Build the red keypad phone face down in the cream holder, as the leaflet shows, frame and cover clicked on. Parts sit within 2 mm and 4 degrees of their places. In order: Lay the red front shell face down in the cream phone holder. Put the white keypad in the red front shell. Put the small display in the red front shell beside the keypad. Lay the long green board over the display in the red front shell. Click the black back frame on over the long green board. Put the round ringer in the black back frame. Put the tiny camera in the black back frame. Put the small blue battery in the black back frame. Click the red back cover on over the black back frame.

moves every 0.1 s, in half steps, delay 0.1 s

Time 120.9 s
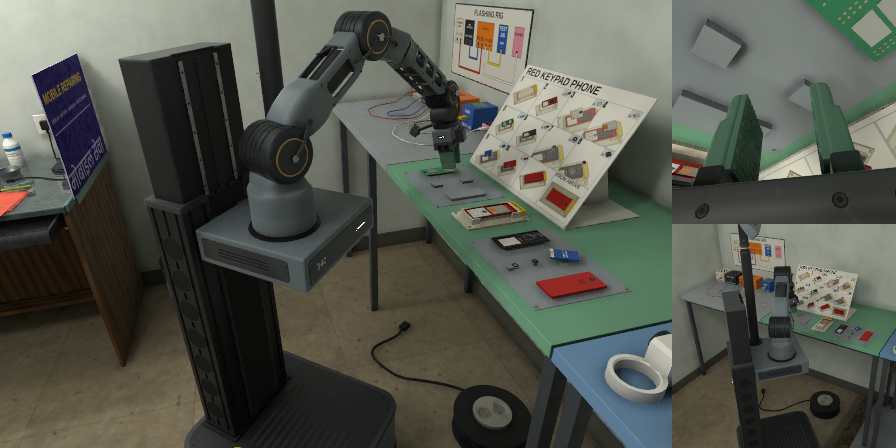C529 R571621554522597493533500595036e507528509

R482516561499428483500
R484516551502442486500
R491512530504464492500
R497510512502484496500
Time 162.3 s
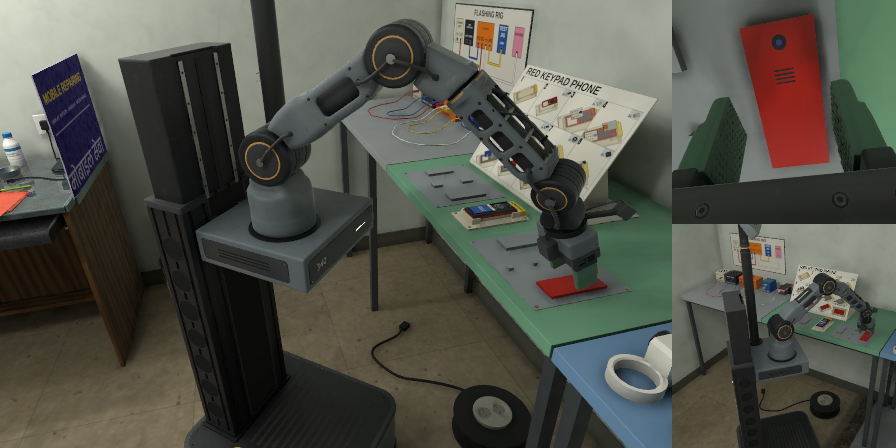C529 R601626421534594508522500402060e521529442

hold
hold
R501502502
R504504502
R510508503
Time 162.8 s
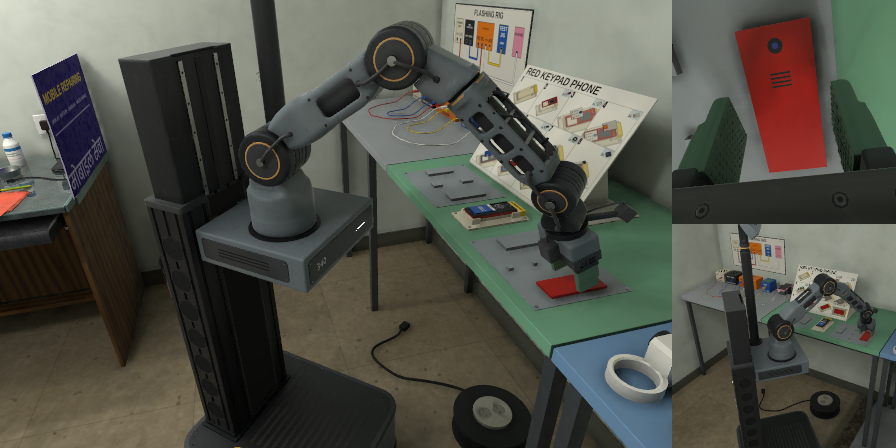C529 R602627421535594507522500402060e522529442

R514510504502500499500
R512512503
R508512501
R504508502
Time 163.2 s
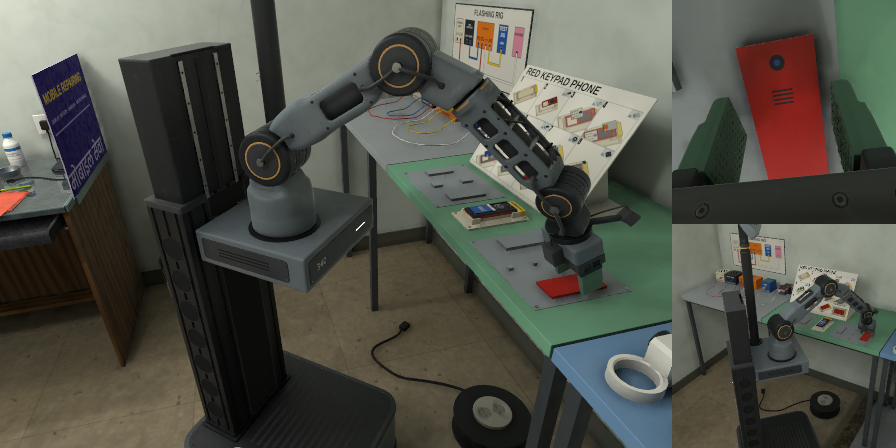C529 R604629422535593508522500402060e524532441

R501504502
R500502500
hold
hold
R500500500500500500478
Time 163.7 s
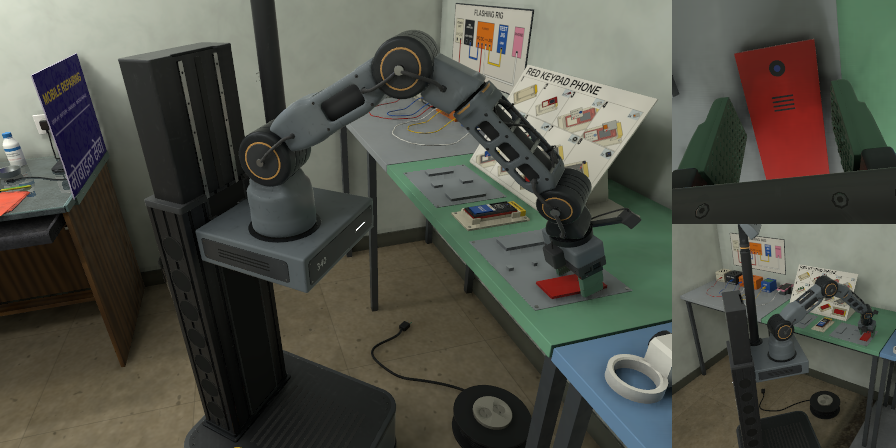C529 R604630422535593508522500402060e524532441

hold
hold
hold
hold
hold
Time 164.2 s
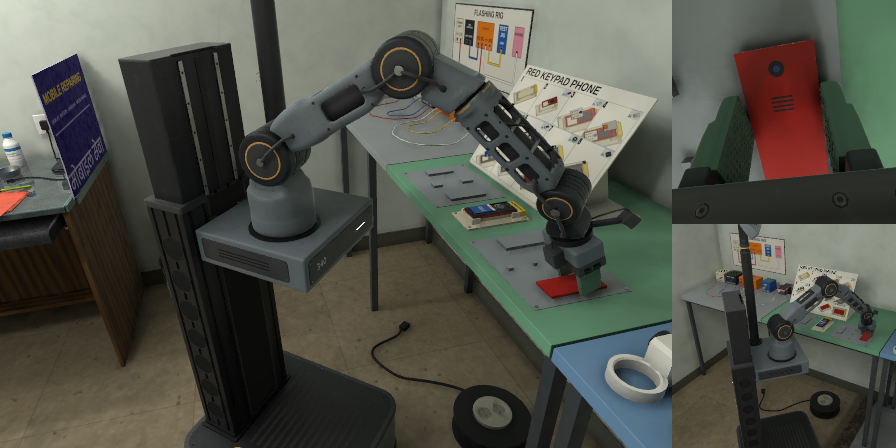C529 R604630422535593508522500402048e524532441

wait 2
R500492500
R500484500
R500480500
R500478500
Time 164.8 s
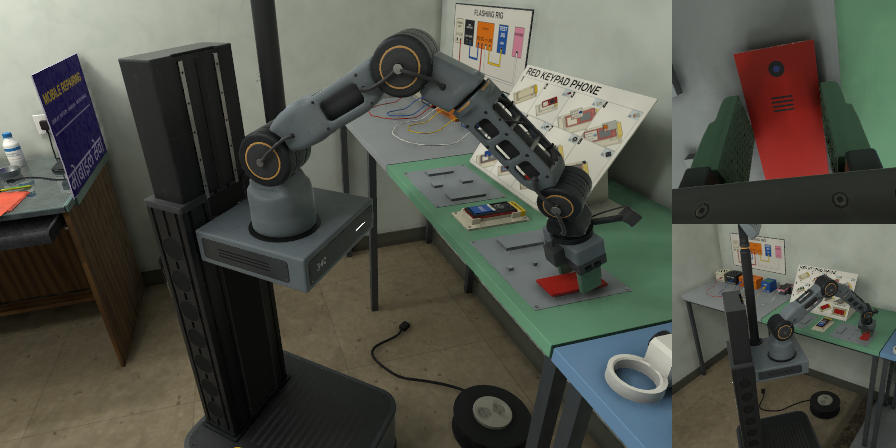C529 R604628422535593508522500402048e523531442

R500480503
R497482510
R495482522
R491480540
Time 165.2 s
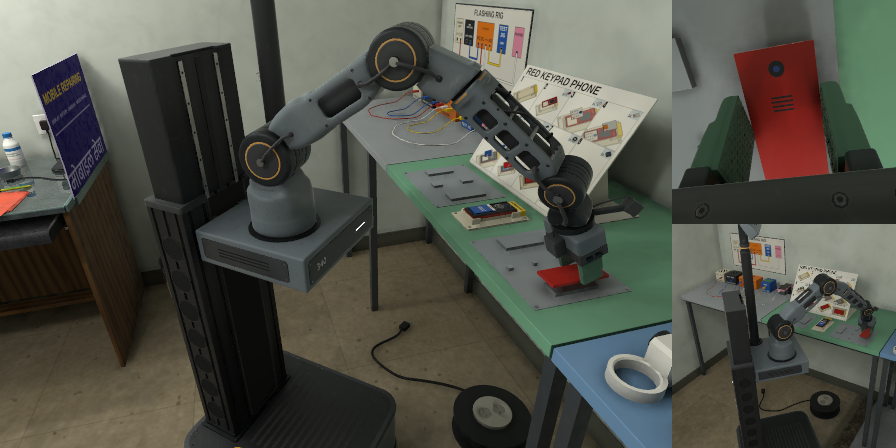C529 R604623423535593508522500402048e521528444

R486478562
R481480579
R480488590
R479494596
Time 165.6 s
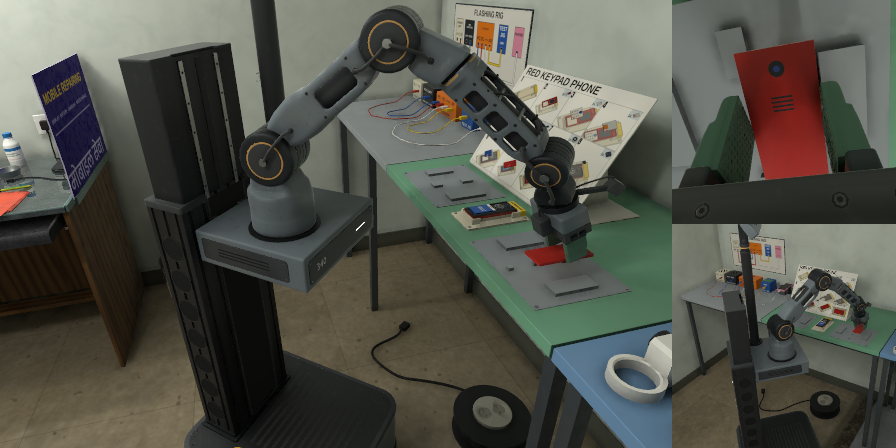C529 R600619438535593508521500402048e518521452

R477496600
R477498600
R477500600
R477502600
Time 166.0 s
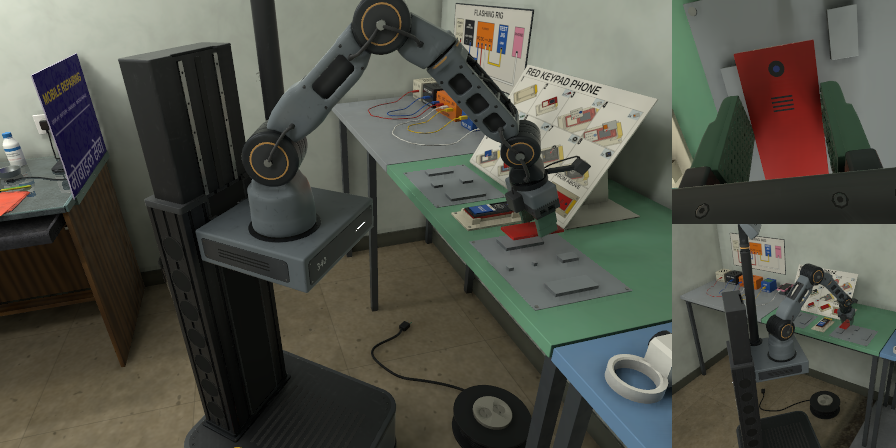C529 R596619461535593508521500402048e514516462

R477506600
R479510596
R482514583
R484516569
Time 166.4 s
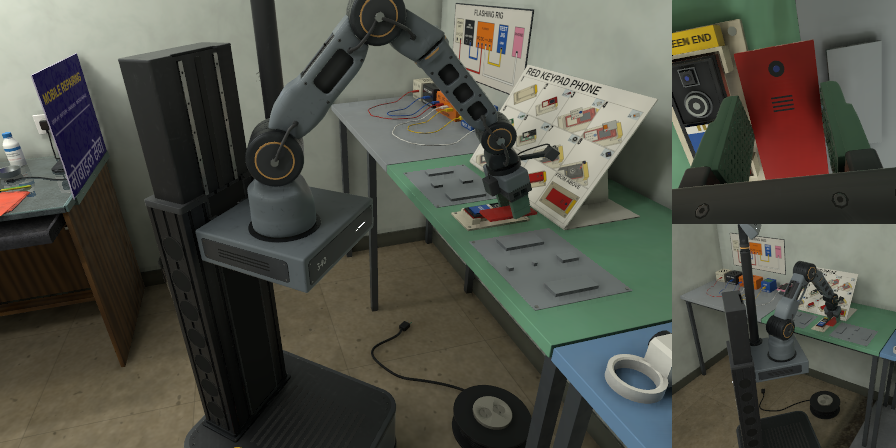C529 R591620482535593508521500402048e513515472

R490514542
R497508518
R499504506
hold
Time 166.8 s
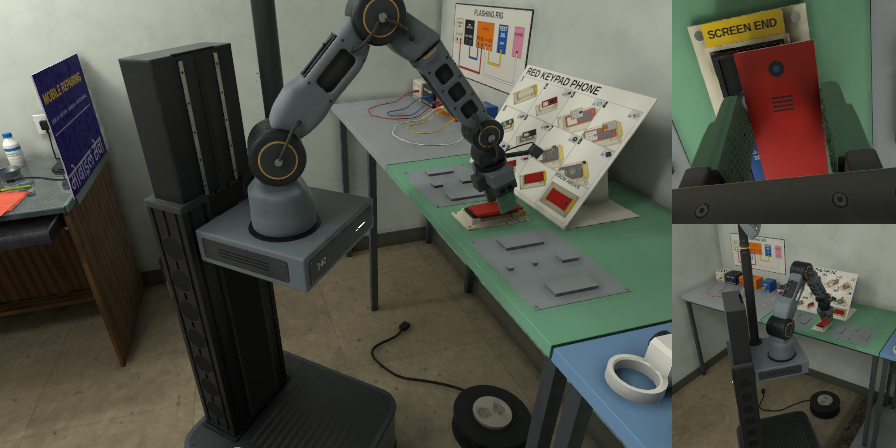C529 R589623490535593508521500402048e514516475

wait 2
R500500500
R498500504
R497500512
R497500518
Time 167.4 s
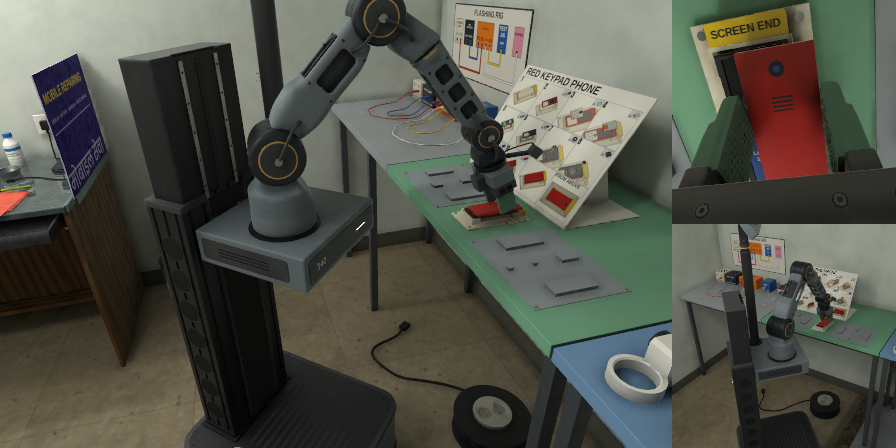C529 R589623491535593508521501402048e513516475

R497504518
R497508515
R497512510
R498514504
